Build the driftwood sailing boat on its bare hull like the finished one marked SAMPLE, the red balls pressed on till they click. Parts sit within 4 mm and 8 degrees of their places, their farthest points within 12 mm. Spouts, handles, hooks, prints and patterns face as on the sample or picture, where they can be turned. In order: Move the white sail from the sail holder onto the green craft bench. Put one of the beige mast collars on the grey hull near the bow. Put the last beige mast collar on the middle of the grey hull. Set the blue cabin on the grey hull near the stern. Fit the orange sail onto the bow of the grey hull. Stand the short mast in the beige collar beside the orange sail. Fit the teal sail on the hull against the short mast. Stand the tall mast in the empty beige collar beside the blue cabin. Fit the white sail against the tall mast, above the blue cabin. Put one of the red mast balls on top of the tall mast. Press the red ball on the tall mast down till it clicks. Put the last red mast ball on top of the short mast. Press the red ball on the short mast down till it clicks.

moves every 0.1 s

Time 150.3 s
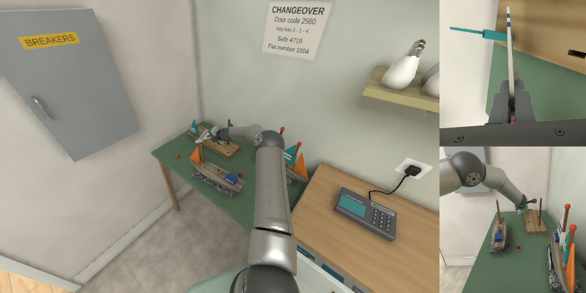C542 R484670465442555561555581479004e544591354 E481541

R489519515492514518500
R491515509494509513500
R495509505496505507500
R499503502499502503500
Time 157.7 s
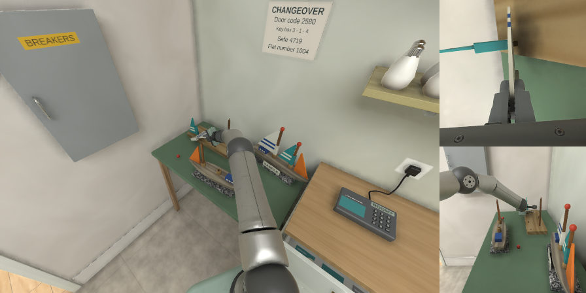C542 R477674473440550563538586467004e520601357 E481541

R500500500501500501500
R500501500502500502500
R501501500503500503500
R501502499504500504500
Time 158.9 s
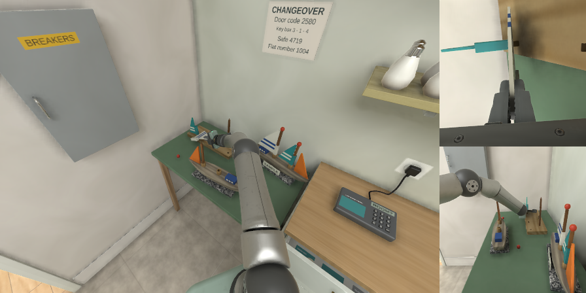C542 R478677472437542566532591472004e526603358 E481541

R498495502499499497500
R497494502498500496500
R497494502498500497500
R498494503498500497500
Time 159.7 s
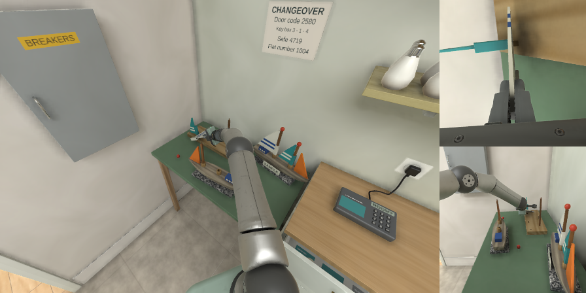C542 R476674473441552562539586466004e520600357 E481541

R499497501
hold
R500497501
hold
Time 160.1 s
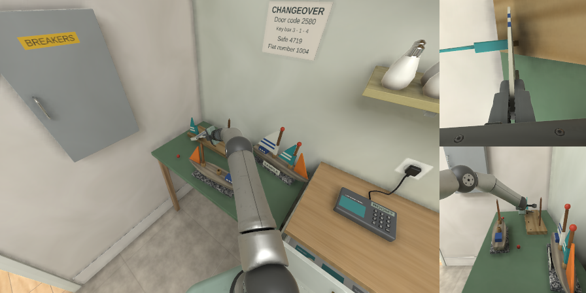C542 R476673473441552562540585466004e519600357 E481541

hold
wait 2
R500498502501499500500
hold
R500499502501500500500
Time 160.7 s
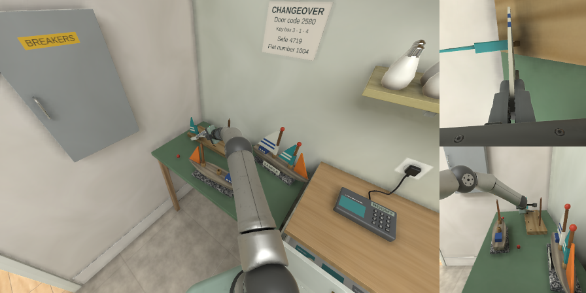C542 R476672473441553561541585466004e519600357 E481541

hold
R499500502500500500500
R499499502500500499500
hold
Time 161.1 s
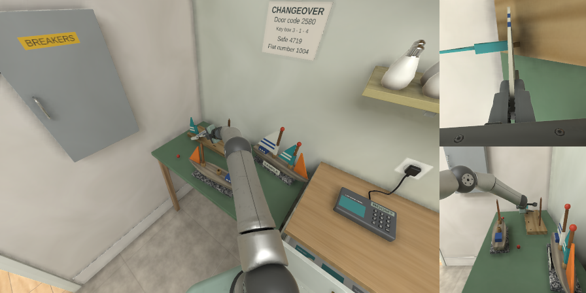C542 R477672473442554561542584465004e518600357 E481541

R500500502
R500501502500500501500
hold
hold
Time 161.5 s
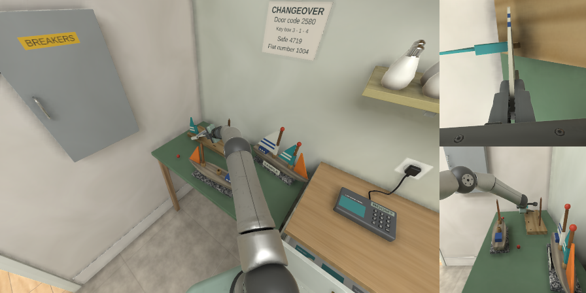C542 R477672474442554561542584465004e518601357 E481541

R500504500502500503500
R502506499504500505500
R503507498505500506500
R502507498504499505500
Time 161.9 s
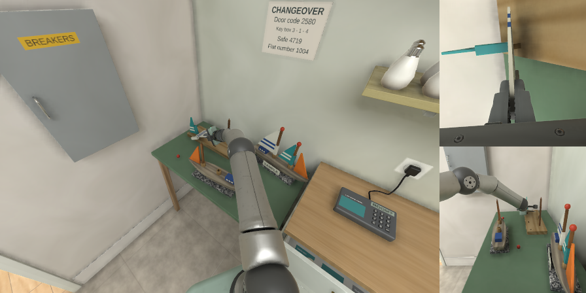C542 R478673474440549563538587468004e522602358 E481541

R501506498504499505500
R501506498504500505500
R501506498504500505500
R501504499503500504500
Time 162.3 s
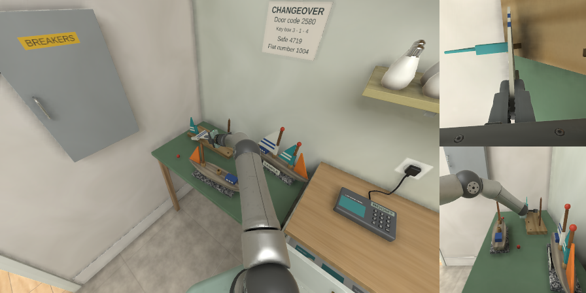C542 R479676473436539566530592475004e527605358 E481541

R500502499502499503500
R500500500502499502500
hold
R499498501501500501500
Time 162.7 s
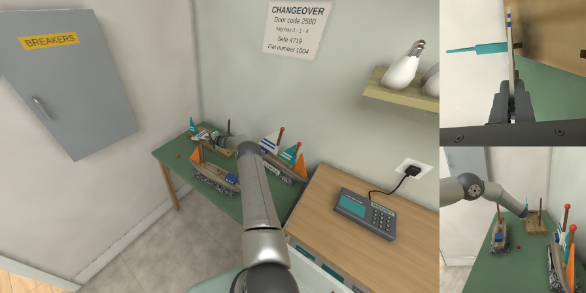C542 R479677472435536567528593477004e529606358 E481541

hold
R499500500
hold
hold
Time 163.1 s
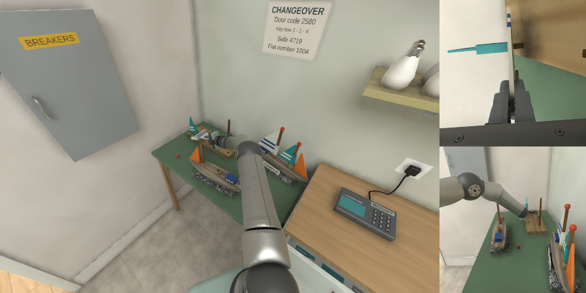C542 R479676472435536567527593477004e529606358 E481541

R499499500
R499498500
R499498501
R500498501
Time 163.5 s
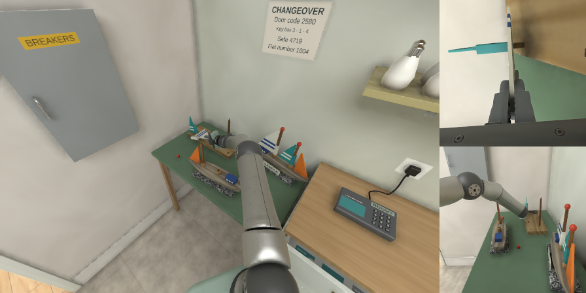C542 R479676472435536567528593477004e529606358 E481541

R499498501
R499498501
hold
R500499500
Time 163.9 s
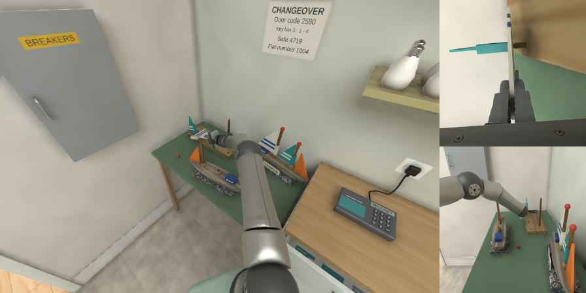C542 R478675473435536567528593477004e528605358 E481541

hold
hold
R499500499500501500500
R498500498500502500500
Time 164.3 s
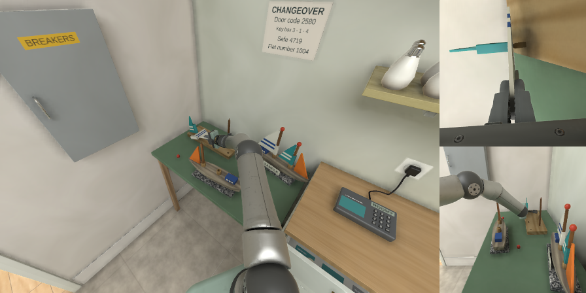C542 R478675472435536567527593477004e529605358 E481541

R497499498500502500500e496494499
R496499498500503500500
R494500496500504500500
R494500495500504500500
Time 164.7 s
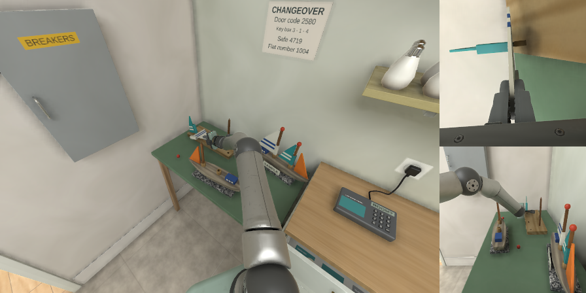C542 R476675471439536571526593475004e527602358 E481541

R494499496500504500500
R493499496500504501500
R493500495501504500500
R493500495501504500500
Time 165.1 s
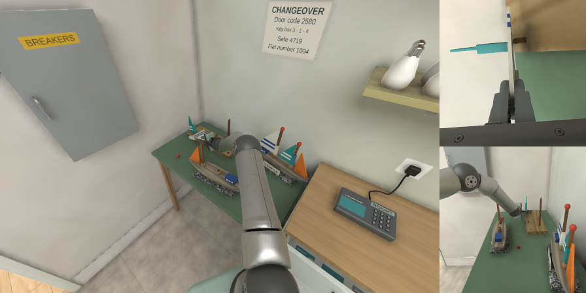C542 R473675469444536575524593474004e526598357 E481541

R493500496500505500500
R493501496500505500500
R493500496500504500500
R494500497500504500500
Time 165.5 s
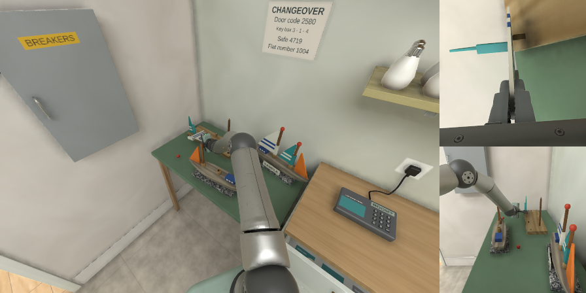C542 R470675467449536578523593472004e522595356 E481541

R495499498500504500500
R495500497500503500500
R496500498500502500500
R497500498500502500500
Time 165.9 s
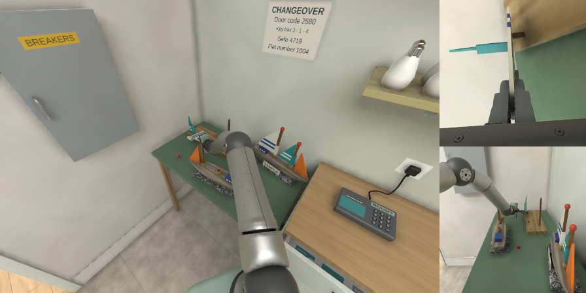C542 R468675466453536580521593471004e518593355 E481541

R498500499
hold
hold
hold
